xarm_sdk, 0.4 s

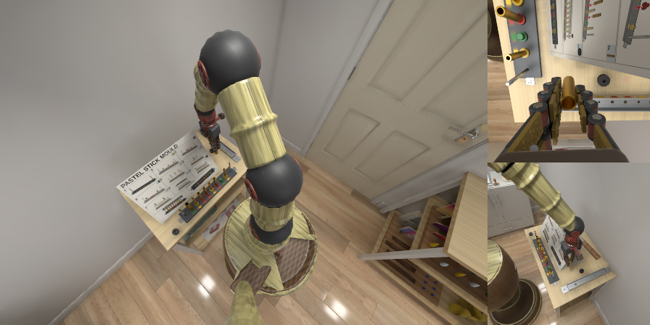R 509 -171 980, 0 0 -100, 100 3 0, 19. Base. Camera 22 139 1755, 33 -38 -86, -75 -67 0
arm.set_servo_cartesian([508.8, -170.6, 980.2, -180.0, -0.2, 91.5])
arm.set_gripper_position(122)
base.move(0.0, 0.0, 0.0)

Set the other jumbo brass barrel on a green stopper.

arm.set_servo_cartesian([436.9, -105.7, 955.0, -179.7, 0.0, 90.5])
arm.set_gripper_position(0)
